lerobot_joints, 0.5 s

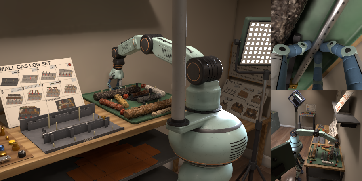R joints 6 71 38 1 58 -5, 729 -81 21, 15 -1 -99, 99 -3 15, 16, tips 0 -20 146, 11 8 144, -10 10 144. Torso joints 317. Base. Camera -848 1095 636, 73 -62 -30, -64 -77 3
{"j1.pos": 6.5, "j2.pos": 71.0, "j3.pos": 38.1, "j4.pos": 1.3, "j5.pos": 57.6, "j6.pos": -5.4, "grip.pos": 11, "thumb_x.pos": 0.0, "thumb_y.pos": -19.6, "thumb_z.pos": 146.2, "index_x.pos": 11.0, "index_y.pos": 8.4, "index_z.pos": 143.8, "middle_x.pos": -10.4, "middle_y.pos": 9.6, "middle_z.pos": 144.2, "t1.pos": 316.7, "forward.pos": 0.0, "left.pos": 0.0, "turn_left.pos": 0.0}

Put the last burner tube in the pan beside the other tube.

{"j1.pos": 6.5, "j2.pos": 66.7, "j3.pos": 40.3, "j4.pos": 1.3, "j5.pos": 59.5, "j6.pos": -5.4, "grip.pos": 0, "thumb_x.pos": 0.0, "thumb_y.pos": 3.7, "thumb_z.pos": 134.0, "index_x.pos": -2.4, "index_y.pos": -6.3, "index_z.pos": 133.9, "middle_x.pos": 2.7, "middle_y.pos": -6.7, "middle_z.pos": 134.9, "t1.pos": 316.8, "forward.pos": 0.0, "left.pos": 0.0, "turn_left.pos": 0.0}
